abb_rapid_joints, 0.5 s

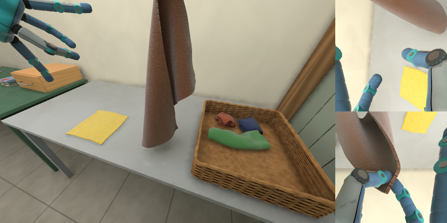R joints 94 16 -41 65 69 -97 18, 550 35 605, 30 27 -91, 66 63 41, 0, tips 0 -8 120, 83 0 119, 0 5 118, -75 0 122. L joints 101 88 -114 133 45 -20 126, 453 236 460, 59 -49 -64, -78 -56 -29, 42, tips 0 28 123, 92 0 112, 0 -28 123, -92 0 112. Torso joints 670. Base. Head 3 35. Camera 164 4 501, 81 4 -58, 5 -100 0
T_ROB_R: MoveAbsJ [93.7,16.2,-41.1,64.7,69.4,-97.2,17.8], vmax, fine, tool0;
T_ROB_R: g_MoveTo 0.0;
T_ROB_R: Set_thumb [0.0,-8.2,120.2];
T_ROB_R: Set_index [82.9,0.0,118.9];
T_ROB_R: Set_middle [0.0,4.8,118.4];
T_ROB_R: Set_ring [-75.4,0.0,121.6];
T_ROB_L: MoveAbsJ [100.8,88.1,-113.9,132.7,44.6,-20.0,126.3], vmax, fine, tool0;
T_ROB_L: g_MoveTo 42.3;
T_ROB_L: Set_thumb [0.0,27.8,123.1];
T_ROB_L: Set_index [92.1,0.0,112.1];
T_ROB_L: Set_middle [0.0,-27.9,123.2];
T_ROB_L: Set_ring [-92.3,0.0,112.0];
Set_torso [670.2];
Set_base [0.0,0.0,0.0];
Set_head [2.9,35.5];

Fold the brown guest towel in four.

T_ROB_R: MoveAbsJ [94.9,16.7,-42.9,64.0,71.0,-96.8,-4.0], vmax, fine, tool0;
T_ROB_R: Set_thumb [0.0,9.5,107.3];
T_ROB_R: Set_index [85.5,0.0,116.9];
T_ROB_R: Set_middle [0.0,-18.0,99.4];
T_ROB_R: Set_ring [-75.8,0.0,121.5];
T_ROB_L: MoveAbsJ [86.8,88.9,-104.2,131.7,31.1,-16.4,136.5], vmax, fine, tool0;
T_ROB_L: g_MoveTo 41.4;
T_ROB_L: Set_thumb [0.0,28.1,123.1];
T_ROB_L: Set_index [95.4,0.0,109.0];
T_ROB_L: Set_middle [0.0,-26.8,123.2];
T_ROB_L: Set_ring [-96.2,0.0,108.0];
